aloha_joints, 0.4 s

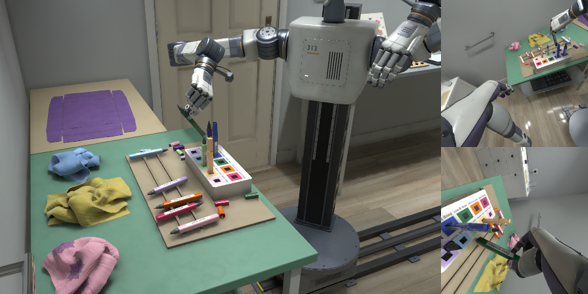R joints 63 71 -53 126 52 -65 -7, 551 -309 1012, 50 -43 -75, 66 75 0, 4, tips 15 35 124, 16 61 125, 7 45 65, -10 42 58, -22 41 52. L joints -9 125 36 118 132 -61 18, 411 212 1163, -19 -9 -98, -87 47 13, 96, tips 15 12 123, 21 -106 124, 4 -106 125, -13 -107 122, -28 -104 102. Torso joints 638. Base. Camera 1511 245 1456, -81 -38 -45, -42 91 0
[-0.159, 2.183, 0.621, 2.053, 2.303, -1.068, 0.313, 1.00, 0.015, 0.012, 0.123, 0.021, -0.106, 0.124, 0.004, -0.106, 0.125, -0.013, -0.107, 0.122, -0.028, -0.104, 0.102, 1.091, 1.246, -0.923, 2.198, 0.899, -1.140, -0.128, 0.04, 0.015, 0.035, 0.124, 0.016, 0.061, 0.125, 0.007, 0.045, 0.065, -0.010, 0.042, 0.058, -0.022, 0.041, 0.052, 0.638, 0.000, 0.000, 0.000]

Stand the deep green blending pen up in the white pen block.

[-0.159, 2.182, 0.621, 2.054, 2.302, -1.067, 0.313, 1.00, 0.015, 0.012, 0.123, 0.021, -0.106, 0.124, 0.004, -0.106, 0.125, -0.013, -0.107, 0.122, -0.028, -0.104, 0.102, 1.106, 1.117, -1.029, 2.391, 0.456, -1.352, -0.012, 0.00, 0.016, 0.042, 0.122, 0.017, 0.054, 0.123, 0.006, 0.045, 0.065, -0.010, 0.041, 0.058, -0.021, 0.040, 0.052, 0.638, 0.000, 0.000, 0.000]
